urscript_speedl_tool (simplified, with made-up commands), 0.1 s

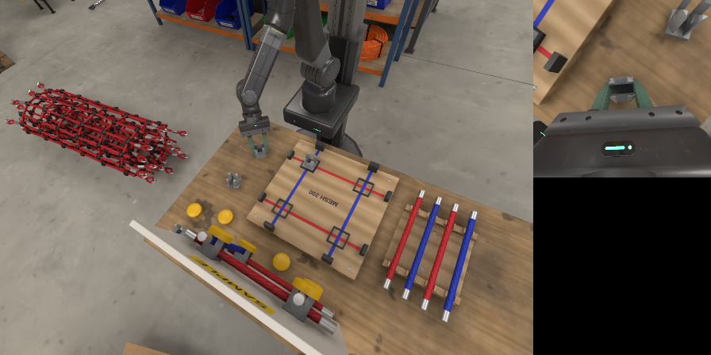R -123 791 598, 7 88 -46, -99 0 -16, 40. Base. Camera 817, -10 85 51, 99 12 0

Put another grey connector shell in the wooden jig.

speedl(in_tool([0.015, 0.002, -0.034, -0.01, -0.01, 0.05]), a=5)
rq_move(195)
set_base([0.000, 0.000, 0.00])
